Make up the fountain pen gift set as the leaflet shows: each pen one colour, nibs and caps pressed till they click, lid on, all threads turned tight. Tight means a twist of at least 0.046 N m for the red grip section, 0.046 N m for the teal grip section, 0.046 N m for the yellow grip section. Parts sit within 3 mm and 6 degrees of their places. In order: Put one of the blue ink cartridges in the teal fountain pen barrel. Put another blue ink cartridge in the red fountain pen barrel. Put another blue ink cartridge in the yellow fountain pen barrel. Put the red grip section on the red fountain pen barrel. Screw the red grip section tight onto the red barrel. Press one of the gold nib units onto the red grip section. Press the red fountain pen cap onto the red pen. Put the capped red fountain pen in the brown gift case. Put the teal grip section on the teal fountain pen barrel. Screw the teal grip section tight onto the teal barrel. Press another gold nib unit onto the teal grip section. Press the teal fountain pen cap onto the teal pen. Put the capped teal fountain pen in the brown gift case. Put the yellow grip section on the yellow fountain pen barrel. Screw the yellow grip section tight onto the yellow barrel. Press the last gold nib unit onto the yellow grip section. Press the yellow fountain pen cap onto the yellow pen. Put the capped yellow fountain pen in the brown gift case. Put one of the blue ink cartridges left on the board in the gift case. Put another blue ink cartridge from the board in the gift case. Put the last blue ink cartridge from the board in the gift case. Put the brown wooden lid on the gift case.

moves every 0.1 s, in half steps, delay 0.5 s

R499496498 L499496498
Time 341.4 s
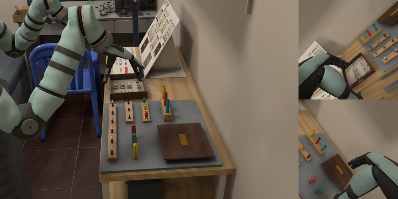C530 R478609466500600500597500526081t513490603i518589604m503590605e421617422 L433613543500600500403500474080t513510603i518411604m503410605e363620564

hold
R497496497e502506509 L497494497e509502508
Re504514520 Le516502518
R499496498e506520529 Le522502529
Re508522538 Le524498537
Re505524543 Le524492543
Re503522547 Le521486546
Re501518547 Le520486541
Re500514543 L497496497e516488534
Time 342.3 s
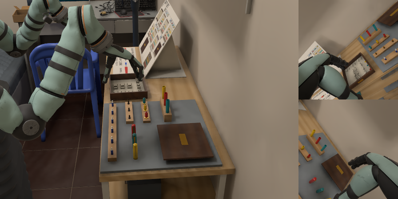C530 R478609466499600500597500526081t513490603i518589604m503590605e421620426 L433613543500600500403500474080t513510603i518411604m503410605e366620567

R497498497e499510533 L497498497e511492522
Re498506520 Le508498512
hold
hold
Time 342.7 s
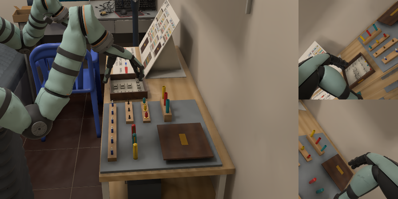C530 R478609467499600500597501526081t513490603i518589604m503590605e422625436 L433613543500600500403500474080t513510603i518411604m503410605e371618577

hold
hold
hold
B501501499
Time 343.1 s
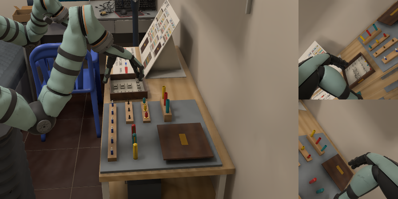C530 R478609467499600500597500526081t513490603i518589604m503590605e421627442 L433613543500600500403500474080t513510603i518411604m503410605e373616581

B505507496
B513516491
B522526484
B530535479
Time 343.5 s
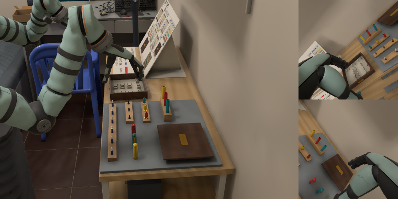C530 R478609466500600500597500526081t513490603i518589604m503590605e421627441 L433613543500600500403500474080t513510603i518411604m503410605e373616580

B535542475
L504502507 B537545473
B537545473
B536542475
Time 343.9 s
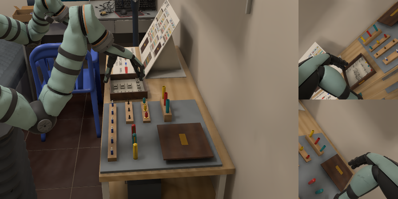C530 R480609468500600501597500524081t513490603i518589604m503590605e425627447 L436613545500600501403500476080t513510603i518411604m503410605e380616587

B531537478
B524530482
B517520488
B508509495
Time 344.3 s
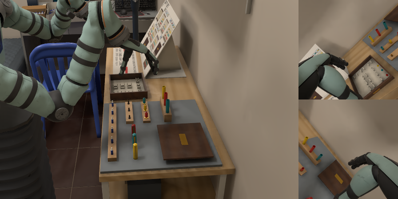C530 R492610482499600500599501516081t513490603i518589604m503590605e434627464 L455614563499600500401499484080t513510603i518411604m503410605e401616607

hold
hold
hold
hold
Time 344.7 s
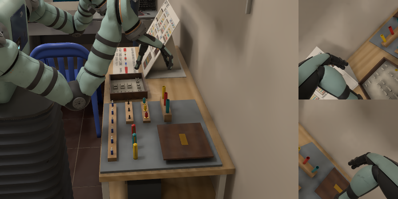C530 R501610491499600500600501510081t513490603i518589604m503590605e441627475 L469614574499600500401499490080t513510603i518411604m503410605e416616620

hold
hold
hold
hold
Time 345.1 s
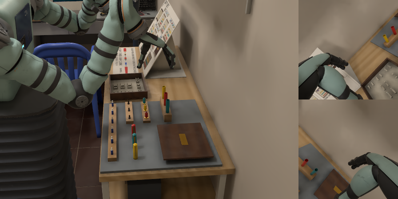C530 R501609490500600500600500510081t513490603i518589604m503590605e442627476 L469613573500600500400500490080t513510603i518411604m503410605e417616621

hold
hold
hold
Li501500500
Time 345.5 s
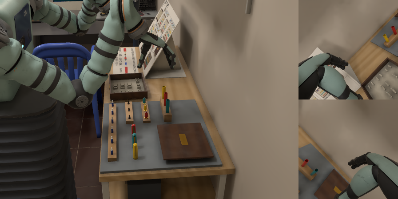C530 R502610491499600500600501510081t513490603i518589604m503590605e442627475 L470614574500600500400499490080t513510603i518411604m503410605e417616620

Li502500500m501500500
Lm502500500
hold
hold
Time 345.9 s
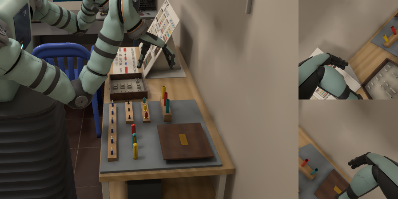C530 R502609491500600500600500510081t513490603i518589604m503590605e442627475 L470613574500600500400500490080t513510603i518411604m503410605e417616620

hold
hold
hold
hold
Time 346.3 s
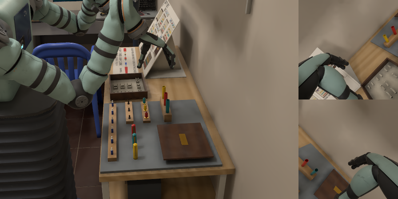C530 R502609491500600500600500510081t513490603i518589604m503590605e442627475 L470614574500600500400500490080t513510603i520411604m505410605e417616620

Ri501500500
Ri502500500m501500500
Rm502500500
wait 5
R500500500500496500500
R507508508503488503500
R513522518508476506500
R518538524513464510500e523508428
R520552523517456514500e526506401
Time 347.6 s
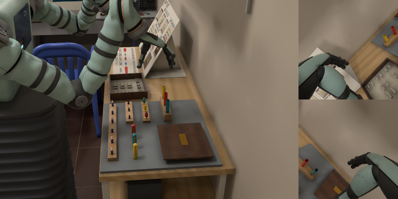C530 R502609491500600500600500510081t513490603i520589604m505590605e442627475 L470614574500600500400500490080t513510603i520411604m505410605e417616620

R516562513525454520500e523502388
R512564495535460525500e517496378
R510556475542470527500e508488374
R516542454545484525500e501480378
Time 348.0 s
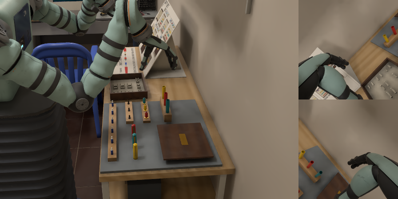C530 R505615495495600504596504527081t513490603i520589604m505590605e445628466 L470614574500600500400500490080t513510603i520411604m505410605e417616620

R525528439545498519500e493474387
R532516433541510515500e489474404
R533504434533516508500e487476427
R527500448522516505500e490482451
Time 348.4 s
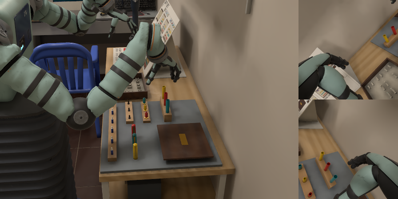C530 R507629496474594522582510556081t513490603i520589604m505590605e449626441 L470614574500600500400500490080t513510603i520411604m505410605e417616620

R514498470513510502500e493490474
R504498489
hold
hold
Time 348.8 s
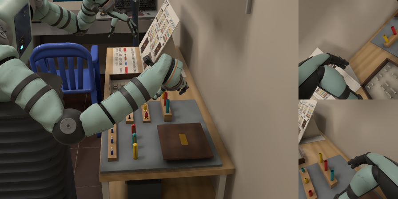C530 R514633483466580549584502554081t513490603i520589604m505590605e446620419 L470613573500600500400500490080t513510603i520411604m505410605e417616620

hold
hold
R497496500
R496494501
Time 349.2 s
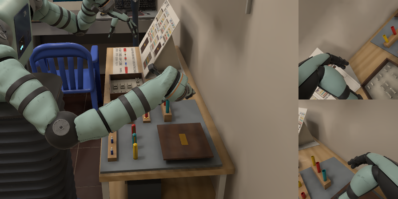C530 R516633479467577555586500551081t513490603i520589604m505590605e445619416 L470613573500600500400500490080t513510603i520411604m505410605e417616620

R496494501
hold
R497496500
hold
Rt500501500i500497501m500499500 Lt500499500i500503501m500501500
R496512495t500506501i500491501m500493500 L498502483500506500500t500494501i500509501m500507500e505502493
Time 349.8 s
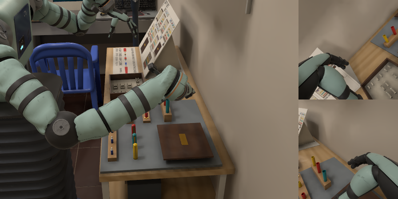C530 R516632480467577555586500551081t513490603i520589604m505590605e445619416 L470613573500600500400500490080t513510603i520411604m505410605e417616620

R497534490502502499500t500511501i500486501m500488500 L502510459500516500500t500489501i500514501m500512500e514502488
R497548490t500515501i500488500m500488500 L501520433500526500500t500485501i500512500m500512500e523510478
R498556494t500513500i500490500m500488500 L497528410500534500500t500487500i500511500m500512500e529532454
R499552498t500512500i500489500m500488500 L494532395499538498500t500488500i500511500m500512500e528552428
R497540500500500500500t500512500i500488500m500488500 L489534386499542498500t500489500i500510500m500512500e522560412
R497522500t500511500i500490500m500488500 L485534384499546498500t500494500i500504500m500505500e514560406
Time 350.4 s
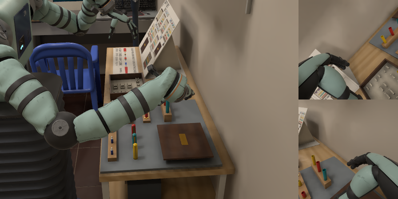C530 R516636479468577556587500550075t513495604i520580606m505584605e444621416 L470615569500600500400500496074t513505604i520420606m505416605e418616619

R497506500t500508499i500498499m500497499 L485536384499546498500t500496500i500503500m500505500e507554407
Rt500499500i500499500m500499500 L488536384497544500500t500499500m500501500e503542411
Rt500502500i500498500m500497500 L491536382498544501500t501487498i500508499m500508498e502532416
Rt501513498i500492499m500492499 L492536383499546498500t500498500i500501500m500502500e505522422
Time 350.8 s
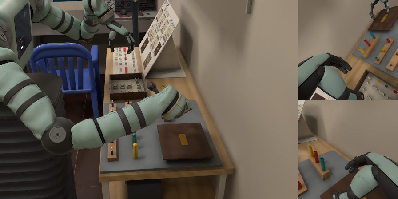C530 R516648478468576556587500550045t513510605i520567606m505569605e441626418 L469623547500600500403499524045t513490605i520433606m505431605e424625606

Rt500499500i500499500m500499500 L490536384499546498500e512510437
Rt500499500i500501500m500499500 L491542394497540500500m500498501e520492462
Rt499495501i500503501m500502501 L493548409497534500500e525480484
Ri500501500 L495556441496524498500e510492497
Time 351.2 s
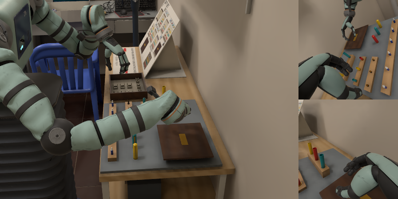C530 R515649478468576556587500550035t513515604i520563605m505564605e441626419 L467631521499600501417499556035t513485604i520437605m505436605e426634586

L496562477496512498500t500501500
L497558497
L498544501
L498526501
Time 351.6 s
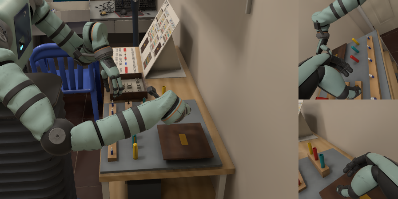C530 R516649478468576556587500550030t513518604i520561605m505561605e441626419 L465642497499600501438499579034t513484605i520437605m505437605e430633576

L498508501500500500500
hold
hold
hold
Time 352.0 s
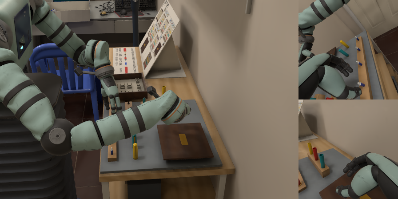C530 R515649478468576556587500550031t513518605i520561605m505561606e441626419 L465654494500600500442500582035t513485605i520437606m505437605e426636577

hold
R497496503 L495496504
L495494504
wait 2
Lt500499500i500501500m500501500
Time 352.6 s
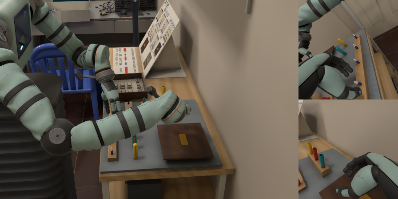C530 R515649478468576556587500550031t513518605i520561605m505561606e441626419 L465656494500600500443500582035t513485605i520437606m505437605e426636577

L498504504t500495500i500505500m500505500
L498510504
L497514503t500495500i500506500m500505500
L498514501t500495500i500506500m500505500
L498512501t500496500i500506500m500505500
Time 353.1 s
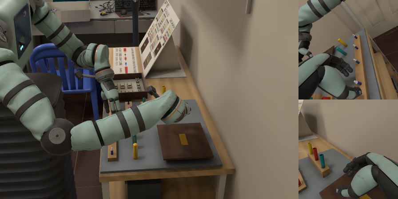C530 R515649478468576556587500550031t513518605i520561605m505561606e441626419 L464655494500600500443500582035t513485605i520437606m505437605e426636577

L498510501t500496500i500506500m500505500
L497508503t500496500i500506500m500505500
L497504503t500496500i500506500m500505500
L498500501t500495500m500505500
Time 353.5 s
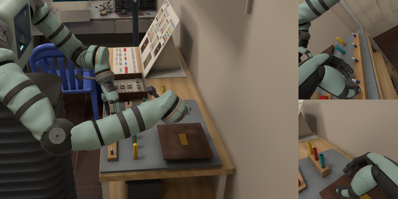C530 R515649478468576556587500550031t513518605i520561605m505561606e441626419 L464658494500600500443500582025t513480605i520442606m505442605e424637578

Lt500495500m500505500
Lt500495500m500503500
Lt500497499i500502499m500502499
Lt500493498i500504499m500503499
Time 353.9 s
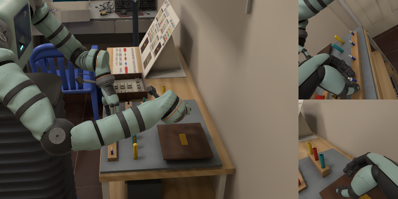C530 R515649478468576556587500550031t513518605i520561605m505561606e441626419 L464661494500600500443500582014t513475605i520449606m505448605e423638578

Lt499498500i501500500m500501500
Lt499501500
Lt500498499i499501499m500502499
Lt501495498i499503499
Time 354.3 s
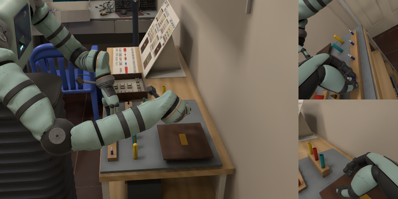C530 R515649478468576556587500550031t513518605i520561605m505561606e441626419 L465661494500600500443500582004t513470605i520453606m505453605e423638578

Lt500497499i499501499m500501499
Li500501500
Lt500497499m500502499
L498494501t500496499i500502500
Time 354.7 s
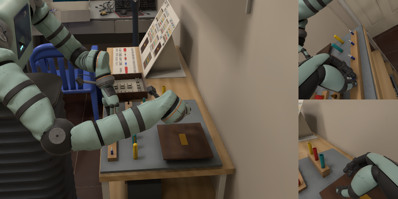C530 R515649478468576556587500550031t513518605i520561605m505561606e441626419 L465661494500600500443500582002t513469604i520454605m505454605e423638578

L498476501
L503456503i499503499
L521444509t500496499m500503499
L546440513499500498500
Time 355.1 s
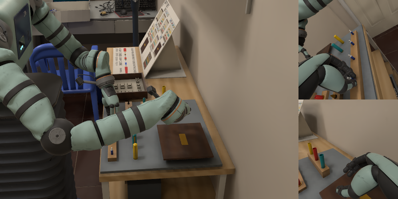C530 R515649478468576556587500550031t513518605i520561605m505561606e441626419 L465661494500600500443500582001t513467604i520454605m505454605e423638578

L572446520
L590454525497500497500
L596456526495500497500e537462497
R497496503 L594458527m499502499e536460493
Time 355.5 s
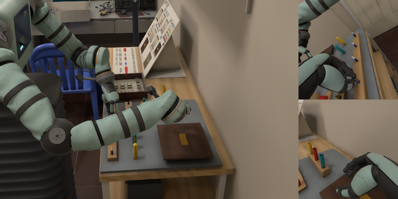C530 R515649478468576556587500550031t513518605i520561605m505561606e441626419 L466655495500600500443500582000t513467604i520455605m506454605e428635578

L587464525497500497500t500497499i500501499e535460491
L579470522i500501500m500501500e529464488
L568486521497500497500t499498500
L557500517t500496499i500502499m500502499
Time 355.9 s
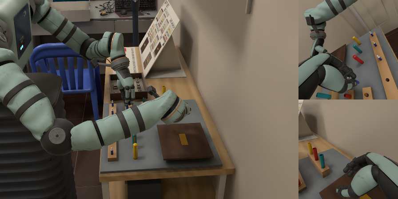C530 R516649478468576556587500550031t513518605i520561605m505561606e441626419 L483644499501600498443502582000t513467604i519455605m506455605e437626578

L543506513499498496500
L530508511t500497499i500502499
L515504505t500498499i500501500
L501500502499500498500m500501500
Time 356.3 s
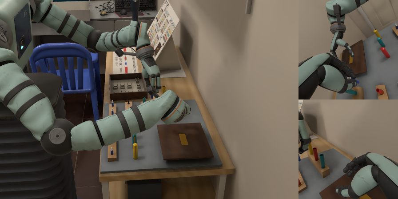C530 R515649478468576556587500550031t513518605i520561605m505561606e441626419 L503637503502600496443504582000t513467604i520455605m505454605e444617576

Lt500499500
L497498503
Lt500499500
L498502501504500502500i499500500
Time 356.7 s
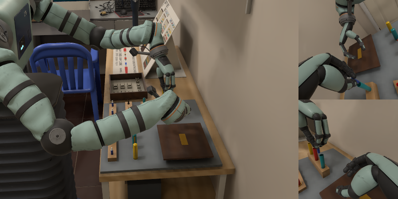C530 R515649478468576556587500550031t513518605i520561605m505561606e441626419 L512639506503600495442506582000t513467604i520456605m505455605e446615574

L499506498508500506500
L499510498
L497514500t500499499e503494500
L498518501i501500500e502496506
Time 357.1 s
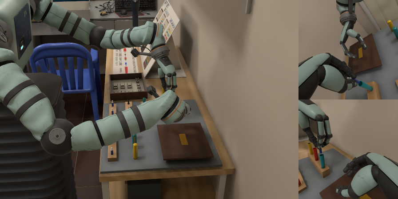C530 R515649478468576556587500550031t513518605i520561605m505561606e441626419 L512639506503600495443506582000t513468604i520456605m505454605e445615574

L497520503e501498504
L497512503t500499500
Lt500496500i499502500m500502499
hold
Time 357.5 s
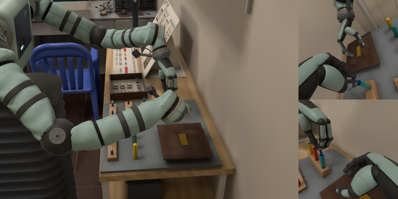C530 R515649478468576556587500550031t513518605i520561605m505561606e441626419 L513642505500600498442502582001t513468604i519455605m505454605e446614573

Lt500496499
Lt500497499
Lt500499500i500500499m500501500
L497494503t500501500i500499500m500499500
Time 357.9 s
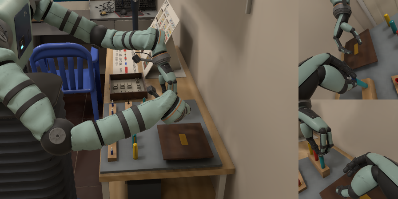C530 R515649478468576556587500550031t513518605i520561605m505561606e441626419 L513645505501600498442502582001t513468604i520455605m505455605e446614573

Lt500502500i500498500m500498500
L497494500t500502500i500497500m500498500
Lt500503500i500497500m500497500
L496492501t500506500i500493500m500494500
